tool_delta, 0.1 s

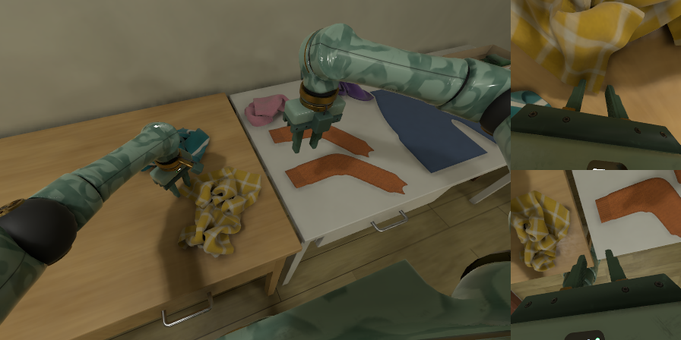R 117 378 370, 0 100 0, 94 0 33, 35. L -228 579 381, -1 100 -1, -54 -2 -84, 36. Base. Head -20 52. Camera 1399, 0 79 61, 100 0 0

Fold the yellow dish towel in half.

R500500500 L501500506500500500500 B500500500
